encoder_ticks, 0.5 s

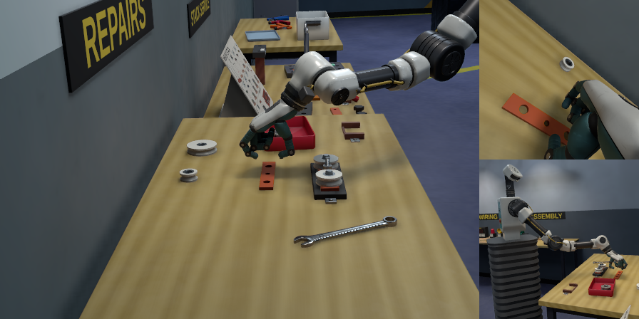R joints 34 18 55 -9 -61 42, 584 -469 40, 1 1 -100, 69 -72 0, 28, tips 16 17 107, 16 76 108, 6 44 74, -10 40 66, -21 39 59. Torso joints 441. Base. Camera 1541 541 534, -62 -71 -33, -75 66 -4
2436,2254,2672,1950,1358,2531,28,16,17,107,16,76,108,6,44,74,-10,40,66,-21,39,59,441,0,0,2048

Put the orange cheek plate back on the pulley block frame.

2450,2252,2640,1943,1375,2517,26,16,18,107,16,75,107,6,44,75,-10,40,66,-21,39,60,441,0,0,2048
